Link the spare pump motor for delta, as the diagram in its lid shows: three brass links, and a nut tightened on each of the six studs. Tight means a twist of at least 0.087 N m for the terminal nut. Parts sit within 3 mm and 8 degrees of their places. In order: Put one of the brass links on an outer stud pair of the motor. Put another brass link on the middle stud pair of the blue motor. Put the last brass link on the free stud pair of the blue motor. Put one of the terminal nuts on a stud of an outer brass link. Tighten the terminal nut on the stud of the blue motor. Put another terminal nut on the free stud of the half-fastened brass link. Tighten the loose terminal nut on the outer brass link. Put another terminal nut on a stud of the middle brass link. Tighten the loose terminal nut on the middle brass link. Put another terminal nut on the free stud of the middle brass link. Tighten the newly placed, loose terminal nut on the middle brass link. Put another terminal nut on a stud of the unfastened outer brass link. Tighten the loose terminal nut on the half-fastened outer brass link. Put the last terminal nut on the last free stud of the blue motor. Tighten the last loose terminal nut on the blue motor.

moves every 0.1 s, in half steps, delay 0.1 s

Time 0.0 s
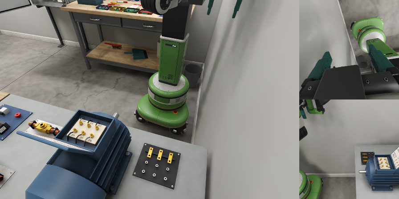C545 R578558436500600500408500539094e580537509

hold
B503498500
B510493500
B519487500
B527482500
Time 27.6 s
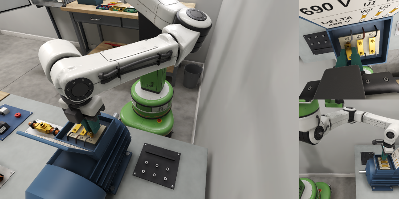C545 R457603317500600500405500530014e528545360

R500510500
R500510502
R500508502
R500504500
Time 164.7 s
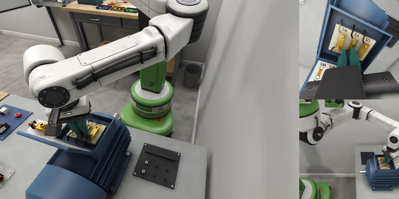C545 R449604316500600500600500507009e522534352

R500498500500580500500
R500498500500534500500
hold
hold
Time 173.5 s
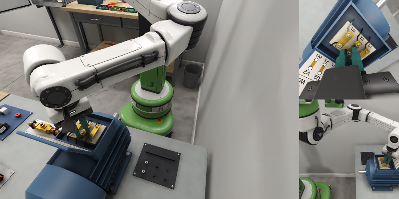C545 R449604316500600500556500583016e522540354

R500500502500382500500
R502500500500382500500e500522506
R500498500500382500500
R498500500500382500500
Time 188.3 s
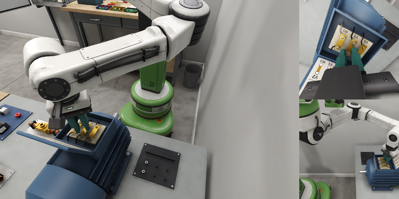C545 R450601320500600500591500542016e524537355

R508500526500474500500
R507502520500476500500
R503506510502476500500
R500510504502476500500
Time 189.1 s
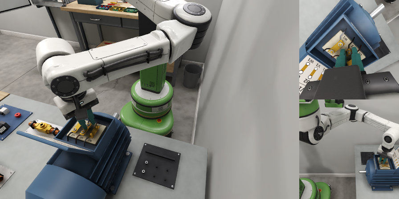C545 R451604323500600500573500568016e526541357

hold
hold
hold
R500498500500500500484
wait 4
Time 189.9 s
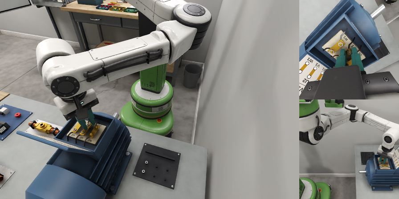C545 R451604323500600500573500569010e526541357

R500500502
hold
R500500502500522500500
R500500502500556500500
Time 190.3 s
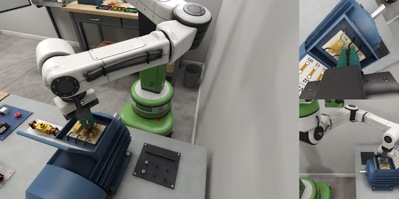C545 R451604323500600500580500560009e526541357

R500500502500568500500e502480496
R500500502500560500500
R500500502500540498500
R500500502500520498500
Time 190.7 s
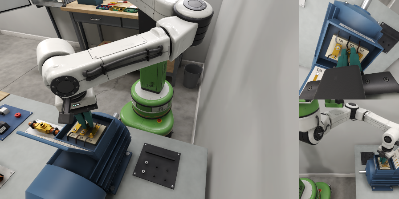C545 R451604323500600500596500529010e526538357

hold
hold
R500500500502500500510
R500500500502500500508
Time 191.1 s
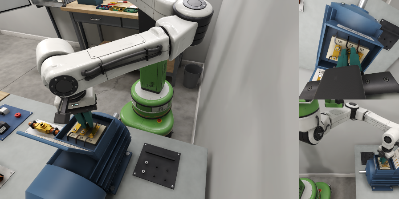C545 R451604323500600500596500527010e526537356

hold
hold
hold
hold
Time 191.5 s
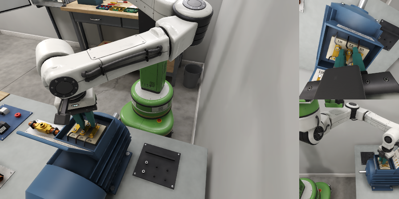C545 R451604323500600500596500526018e526538356

R500496502
R500482502
R504464500500496500500
R516440497500486500500e515484509
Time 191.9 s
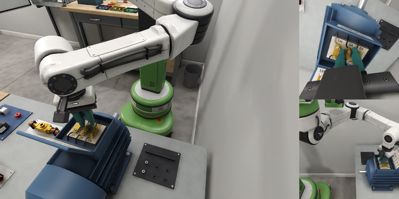C545 R452599323500600500596500529018e526536356

R536426494500472500500e527492522
R570436490500454500500
R595462486500436500500
R611504485500416500500
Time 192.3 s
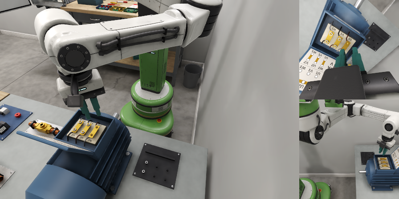C545 R465588321500600500582500557018e535534364

R611544485500400500500
R599578486500390500500e536548564
R583600487500384498500
R566614490500382498500
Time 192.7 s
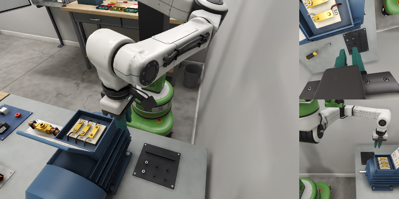C545 R486603318500600500518500598018e542544378

R550622493500382500500
R538628496500384500500
R530630496500388498500e474586532
R522630499500398498500e467580526
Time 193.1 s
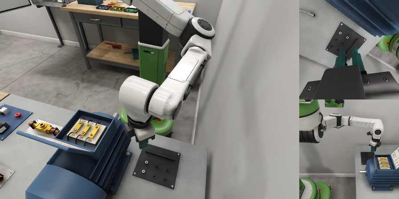C545 R495630316500600501437499578018e539563386

R514626499498412498500e463574522
R508612500498432498500
R504594500500452500500
R500570500500472500500
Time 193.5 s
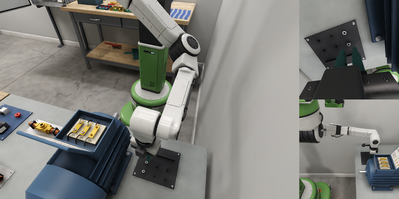C545 R497654316500600501407500536018e531577389

R500548498498486500500
R500530498
R500518500
hold
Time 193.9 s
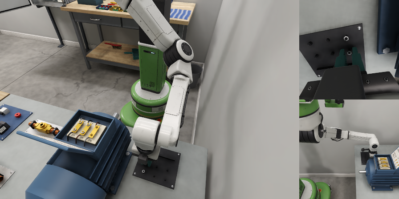C545 R497663316500600500405500530018e528581390

hold
R500498500500500500482
hold
hold
hold
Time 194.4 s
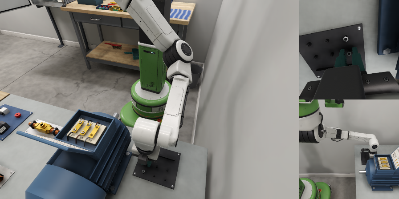C545 R497662316500600500405500530010e528581390

hold
R500490500
R500476500500498500500
R500450500500490500500
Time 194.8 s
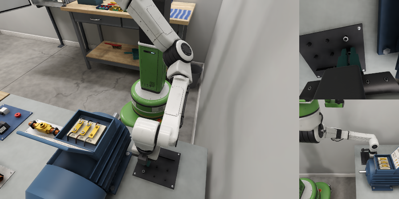C545 R497661316500600500405500530009e529580390

R498422500500476500500e522476501
R494396500500458500500e524472499
R490380503502438500500e518476497
R482372503502416500500e510484491
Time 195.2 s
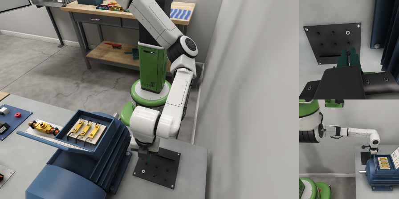C545 R496640316500600500400500500009e533575390

R474370504502400500500e499492484
R462374504500392500500e489498475
R454384505500390500500e478500465
R444398507500394500500e469504458
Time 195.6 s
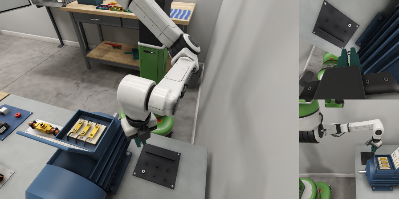C545 R490616317500600499421500439009e531574386

R434414508502404500500e471494450
R424426508502412500500e483470443
R412444509500420500500e482460439
R398466510500428502500e472470440
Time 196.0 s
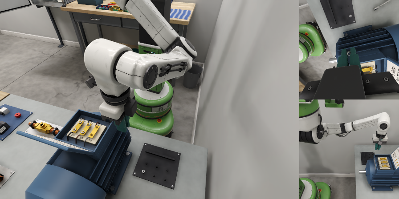C545 R474597319501600500485500401009e527569374

R406496509500444502500e471480452
R430520508500460500500e482482467
R462528506500478500500e497486486
R486528503e504492498
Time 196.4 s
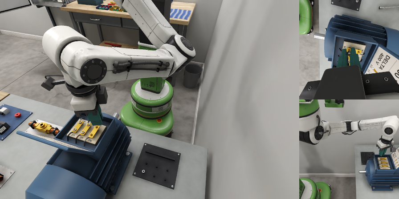C545 R459598321501600500515500401009e522565366

R498518500e506498504
Re504500504
hold
hold
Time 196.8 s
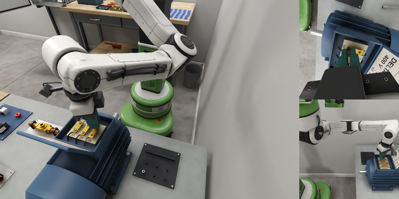C545 R458602321500600500516500401009e523564367

R500504500e504496500
R500508500e508490500
R500510500e510488499
R500508500e510488499
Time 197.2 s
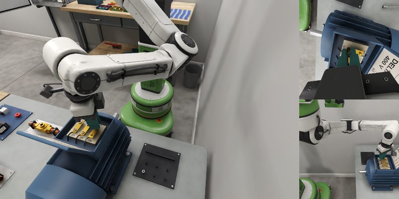C545 R458603321500600500516500401009e524563366

R500506500e510486499
R500504500500508500500e514476497
R500502500500548500500e516460491
R500502500500592500500
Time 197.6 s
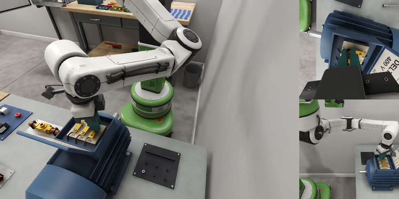C545 R458604321500600500502500400009e526557365

R500502500500614500500e514462491
R500502500500618500500
R500502500500618500500e510466491
R500502500500618500500
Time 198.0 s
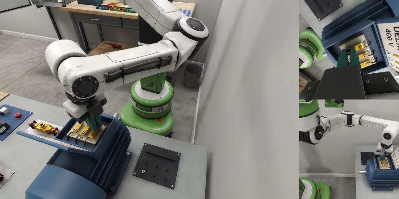C545 R458604321500600500426500432009e529550363

R500502500500620500500
R500502500500620500500e504468492
R500502500500620500500
R500502500500618500500
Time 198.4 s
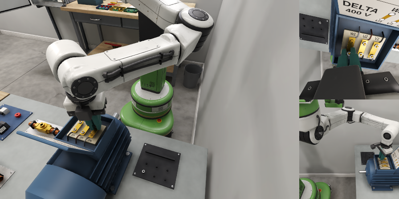C545 R458604321500600500403500524009e530543362

R500502500500616500500
R500502500500614500500
R500502500500616500500
R500502500500618500500
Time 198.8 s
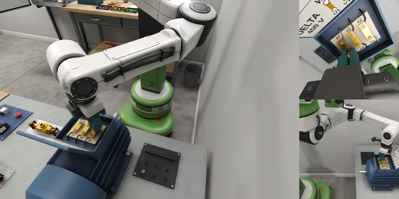C545 R458604321500600500454500589009e530540361

R500502500500618500500
R500502500500618500500e500478494
R500502500500620500500
R500502500500620500500
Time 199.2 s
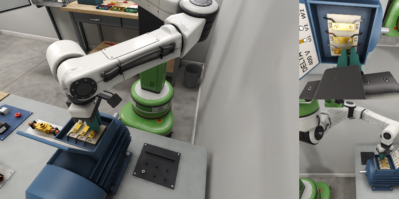C545 R458604321500600500528500596009e530536360

R500500500500618500500e500508502
R500500502500618500500
R500500502500620500500
R500500502500620500500
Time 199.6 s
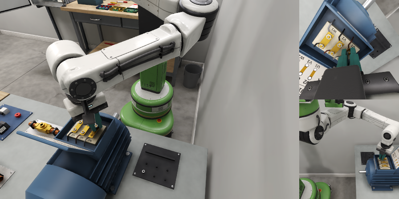C545 R458604321500600500592500540009e530535360

R500500502500618500500
R500500502500614500500
R500500502500576500500
R500500502500530500500
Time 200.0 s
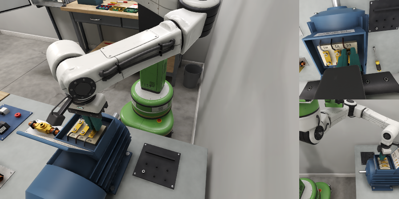C545 R458604320500600500594500465009e530533359

hold
hold
R500500502502500500510
R500500502502500500507
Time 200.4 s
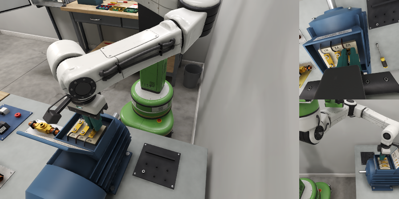C545 R458604320500600500593500464009e530533359

R500500502500498500500
hold
R500500500500494500500
R500500500500456500500
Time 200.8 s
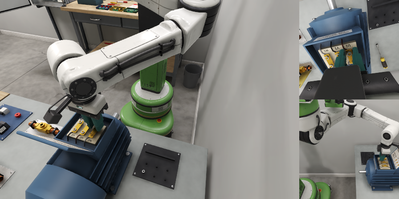C545 R458604321500600500594500466016e530533359

R500500500500412500500
R500498500500388500500
R500498500500382500500
R500500500500380500500e498520504
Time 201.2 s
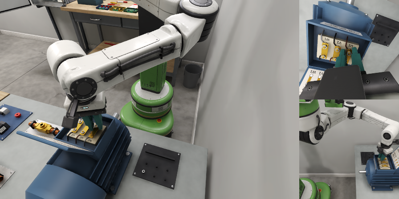C545 R458604321500600500588500548016e530538361

R500500500500380500500
R500500500500382500500
R500500500500382500500
R500498500500380500500e496522504
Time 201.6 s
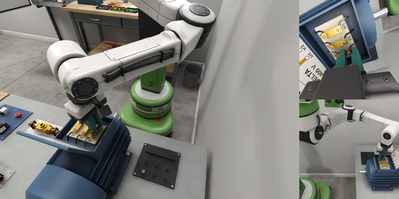C545 R458604321500600500530500595016e530544362

R500498502500380498500
R500500502500382500500
R500500500500382500500e494530506
R500500500500382500500
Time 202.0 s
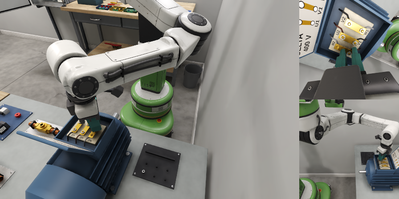C545 R458604321500600500437500578016e529550363

R498500500500382500500
R500500500500380500500e490532509
R500498500500380500500
R500500502500382500500
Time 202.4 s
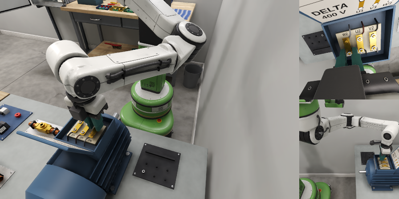C545 R458604321500600500401500512016e527557365

R498500502500382500500e486536509
R500500500500382500500
R500498500500382500500
R498500500500382500500e481538509
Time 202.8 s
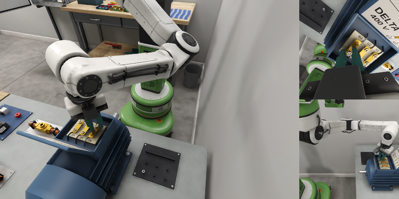C545 R458604321500600500426500432016e523565368

R498500500500382500500
R500500500500380500500
R500500500500386500500e475538511
R500500500500426500500
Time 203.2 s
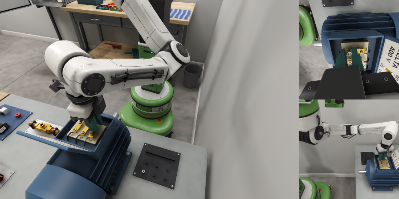C545 R458604321500600500503500400016e518574370

R500498500500470500500
hold
hold
R500500500
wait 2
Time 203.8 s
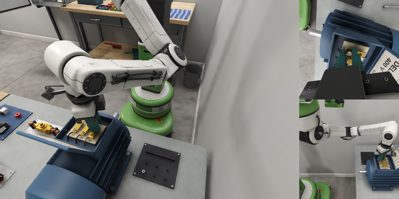C545 R458604321500600500517500401016e518575370

R500502500
hold
hold
hold
R500498500500500500484
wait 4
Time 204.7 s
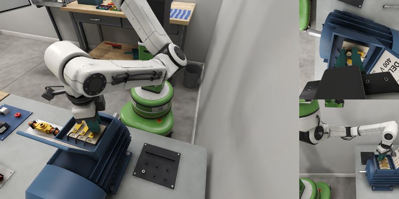C545 R458604320500600500516500401016e518575370

hold
hold
R500500500
R498500500498522500500e519470491
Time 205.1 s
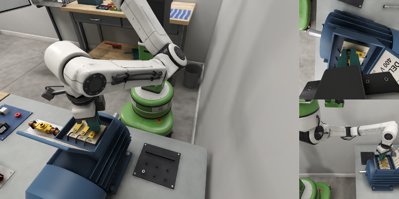C545 R458604321500600500516500401009e518575370

R498498500498568500500e553408473
R498500500500604500500e562370462
R500500500500616498500e540394470
R500500500500620498500
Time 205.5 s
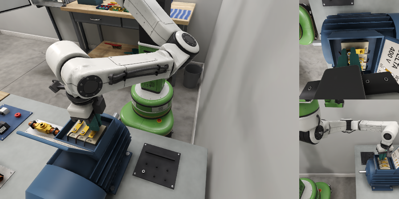C545 R458605321500600500454500411009e527555365

R500500500500620500500e509460489
R500498500500618500500
R500498500500618500500
R500498500500620500500e506468492
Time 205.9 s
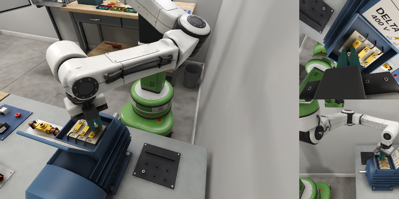C545 R458605321500600500402500478009e529548363

R500498500500620500500
R500498500500618500500e502470492
R500498500500614500500e500486496
R500498500500614500500
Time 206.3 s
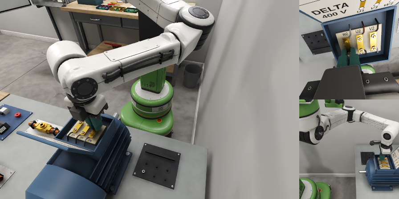C545 R458605321500600500414500552009e530542361

R500498500500616500500
R498498500500618500500e502476494
R498498500500620500500
R498498500500620500500
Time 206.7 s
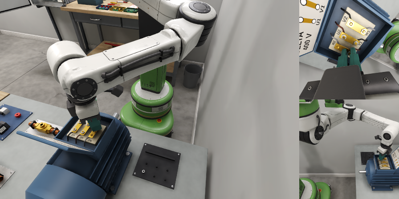C545 R458605321500600500483500598009e530538360

R500498500500618500500e502478496
R500498500500618500500
R498498500500620500500e500500500
R498498500500620500500
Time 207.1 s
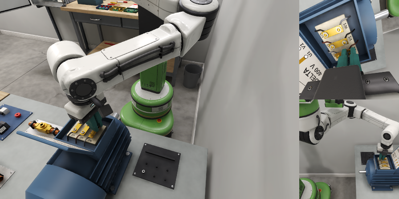C545 R458605320501600500572500569009e530536360

R498498500500618500500
R498498502500618500500
R500498502502618500500e502496500
R500498502502602500500
